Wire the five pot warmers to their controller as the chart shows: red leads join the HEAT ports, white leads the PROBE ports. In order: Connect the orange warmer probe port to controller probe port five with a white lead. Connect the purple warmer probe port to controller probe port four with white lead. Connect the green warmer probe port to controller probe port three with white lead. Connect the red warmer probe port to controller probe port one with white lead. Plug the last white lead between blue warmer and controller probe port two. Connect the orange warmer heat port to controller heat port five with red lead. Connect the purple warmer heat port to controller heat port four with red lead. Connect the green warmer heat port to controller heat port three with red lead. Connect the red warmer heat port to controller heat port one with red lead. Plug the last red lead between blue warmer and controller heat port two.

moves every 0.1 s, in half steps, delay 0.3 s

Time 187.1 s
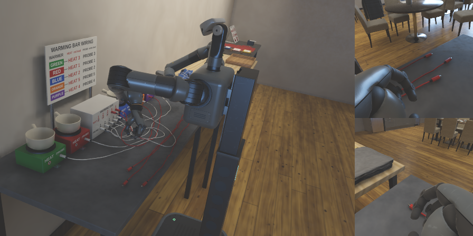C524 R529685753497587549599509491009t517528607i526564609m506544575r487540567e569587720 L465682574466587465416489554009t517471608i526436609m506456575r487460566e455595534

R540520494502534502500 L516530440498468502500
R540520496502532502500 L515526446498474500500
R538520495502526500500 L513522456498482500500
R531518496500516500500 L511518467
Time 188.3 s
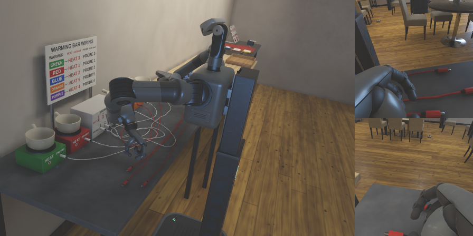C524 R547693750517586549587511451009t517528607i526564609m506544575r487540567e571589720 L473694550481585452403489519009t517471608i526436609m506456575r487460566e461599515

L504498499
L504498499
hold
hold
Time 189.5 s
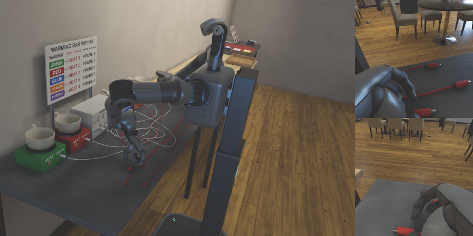C524 R549702756518585549586511450009t517528607i526564609m506544575r487540567e566593722 L472702543476585454405489529009t517471608i526436609m506456575r487460566e461602514

R502510500 L500510498
Rt500505501i499495500 Lt500496500i499505500r500499501
hold
Rt500504500i499495500 Li499505500
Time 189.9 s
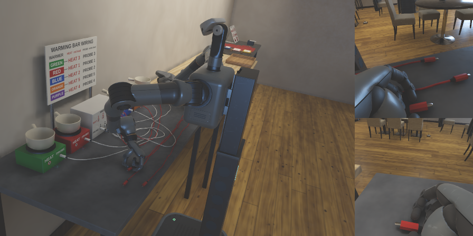C524 R550706756518586548586511450009t517528607i526564609m506544575r487539566e564595722 L472705542476586455405489530009t517471608i526436609m506456575r487461565e461604515

Rt500502500i499494500 Lt500498500i499505500
Li499505500
Rt500500499i500498498 Lt500498500i499506499
Rt501504498i500494497m500500498r500501499 Lt500499499i500503498
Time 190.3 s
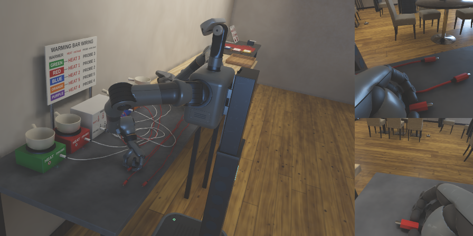C524 R550706756517586547586510450002t517533608i525558610m506544575r487539566e564595722 L472705542477586455405490529003t517468608i525441609m506456575r487461565e461604514

Rt501507497i499492495m500500497r500500497 Lt501495498i500506496m500500498r500499499
Rt501508497m500500497 Lt501492497i499508495m500500497r500500497
Ri499493496m500500497r500500497 Lm500500497
R497502504m500500497r500500497 L496502501m500500497r500500497
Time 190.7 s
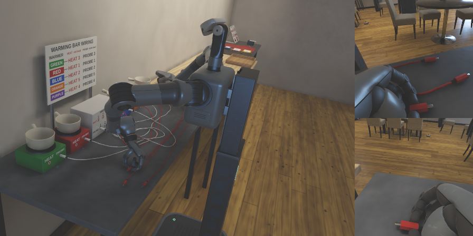C524 R550706756517586547586510449000t517533607i525555609m506544573r487540564e564595722 L472705542477586455405490529001t517468607i525444609m506456574r487460565e461604514

R495492503m500500497 L496492501m500500497r500500497
R495482503m500500497r500500497 L496484501m500500497r500500497
R500478500m500500497 L500478500i500506497m500500497r500500497
R503474496t502504498i500496498m500500497r500501498 L502474498t502496498i500504498m500500497
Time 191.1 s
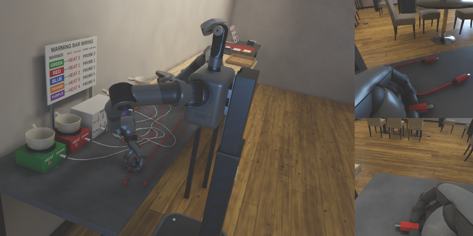C524 R550705756517586548586511450000t516533607i525555609m506544569r487540561e565595722 L472705542476586455405489530000t516467607i525445608m506456570r487460561e461603514

R501470496t502503499 L502472500t502497499i500504499m500500497r500499499
R497468495m500501499r500502499 L503468505m500499498r500498500
R497466495t501504499 L503464507
R497472493r500501500 L503472507
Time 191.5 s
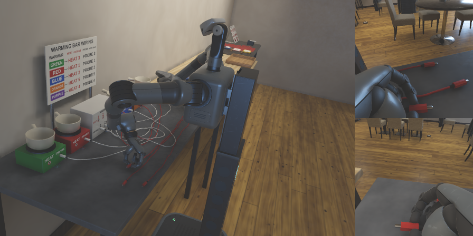C524 R550699756517586549586511450000t517533607i525555609m506544565r487541558e568592721 L472698542475585454405489530000t517467607i525444609m506456566r487460558e462600513

R501486496 L502486502
hold
hold
hold
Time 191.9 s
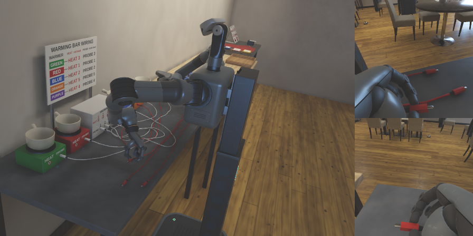C524 R549694755517586549586511450001t516532608i525555609m506545565r487542558e572590721 L473693543475585454405489530001t517467608i525444609m506455565r487458559e463597511

hold
R491494486t502505498i500495498m500500501r500500501 L495494495t501495498i500505497m500500501
R482488470t502509496i499492496 L487488491t501491496i499508495
R472480456500496500500t502512495i499489494m500499500r500500499 L480482488500506500500t502488495i499511493m500500499
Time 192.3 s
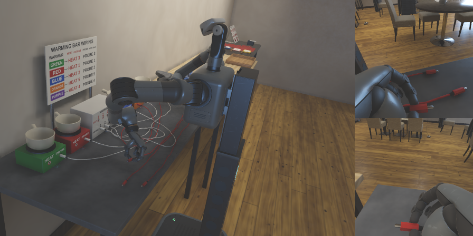C524 R549694755518586549586511450001t516533608i525555609m506545565r487542558e572590721 L472693543476585454405489530001t517467608i525444609m506455565r487458559e463597511

R464476446500492500500m500500498 L477478485500512500500r500499499
R456472434498484500500t503512495i499489493r500501498 L473474482500518498500t503488495i499511494m500500498r500499498
R452468425496476499500 L470474479500522498500
R449468418496472499500t504513494i499488492 L466476479500524498500
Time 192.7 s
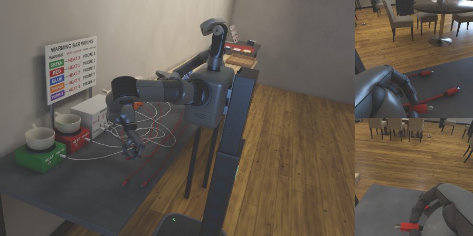C524 R542689744515586549588511454000t515533607i525555609m506544565r487542558e572589720 L468689541473586456407489535000t516466607i525445609m506455565r487458558e465594509

R447470418498472502500m500500499e473492501 L466480479500524498500
R448474416496472501500t504516493i499486491e463492501 L464484476500524498500
R446478415496472499500t505518491i499484489e453498503 L460488475498526498500
R446484415496472499500t505515492i499486490e441500500 L460492475498526498500
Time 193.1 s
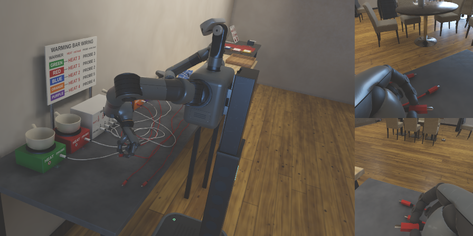C524 R530682726504587549596511474000t515534607i525555609m506545564r486543557e569587720 L460684536467587462415490551000t515466607i525445609m506455564r486457557e468590506

R446488415496472499500t505514493r500500499 L460494475500524498500
R444492415496472499500 L462498476500524498500
R444494413496472501500t504511495i499489493 L462502476500524500500
R444496413496472501500 L460506475500526500500
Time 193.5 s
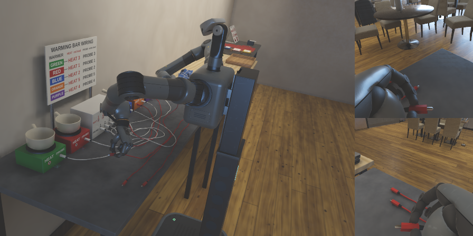C524 R519679710495588547599510492000t515534607i525555609m506545563r486543557e556586720 L452682532463587468424492565000t515466607i525445609m506455564r486457557e471588502

R446496415496472501500 L460506475500526498500t505487494i499512492
R446496415498472502500 L462506476500524498500
R444496415496472501500t505512494i499487492e414504462 L462508474500524498500t505488494m500500499
R444496413496472501500t504511495i499488493 L462510474500524498500i499511493
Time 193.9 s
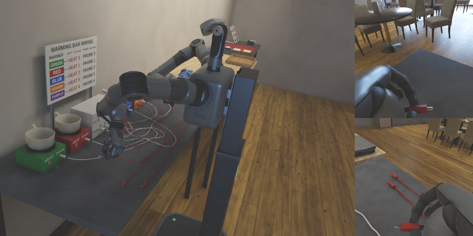C524 R507678691485589543599510513000t515534607i525555609m506545563r486543556e538589717 L443683526459588476438493578000t515466607i525445609m506455564r486457557e473587500

R444494415496472501500t505514494i499486491 L460508475500524498500
R444494415496472501500t504511495i499488492 L460508477500526498500
R446496415496472501500 L460508477500526498500
R446496415498470502500t505512494i499487491 L461510480500524498500t504486493i499513491
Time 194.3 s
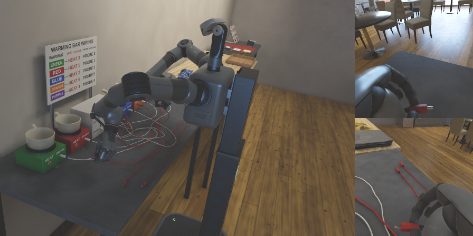C524 R494677672476590536593511534000t515534607i525555609m506545563r486543556e519590707 L435685521457589484454493588000t516466608i525445609m506455563r486457557e476586497

R444494415498470502500t505515493i499485490 L461510482500524498500t505483491i499515489e505496497
R445496417496472501500t505512494i499487491 L458512483502524498500t505481490i499517488e502496498
R445496417496472501500t505515493i499485490 L457512489502526498500t506479488i499519486
R444496417496470501500t506517491i499483488 L459514492500526498500t506481490i499517488
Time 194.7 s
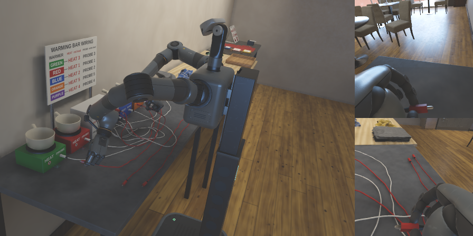C524 R481676653469591528584512553000t515534607i525555609m506545563r486543556e505593693 L426688517457590493471494596000t516466607i525445609m506455563r486457557e478586496

R441496419496470501500t506519490i499481486 L458516495500524500500t506479488i499519486
R435502428496472501500t507522488i499480484 L457516499500524500500t506477486i498521484
R427510440496474501500t507524486i498478482 L457516501500524498500t507476485i499522482
R425518466498480502500 L460516504500520498500i498522483
